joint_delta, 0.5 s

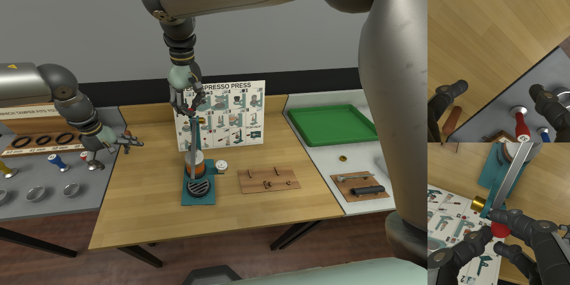R joints 133 -4 -128 73 -64 52 49, 580 13 317, 0 0 -100, -44 90 0, 18, tips 0 -15 143, 23 0 143, 0 20 147, -23 -1 143. L joints 120 44 -130 101 -67 15 93, 547 304 147, 3 1 -100, -64 77 -1, 74, tips 0 47 145, 23 -102 129, 0 -45 146, -23 -101 131. Torso joints 778. Base. Camera 135 -8 643, 66 -9 -74, -13 -99 0

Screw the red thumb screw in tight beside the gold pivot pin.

R469514559477412460839483t500519491i500501502m500480493r500496498 L502502500502499500499501t500500500i500500499m500499500r500498498 T499 B500500500
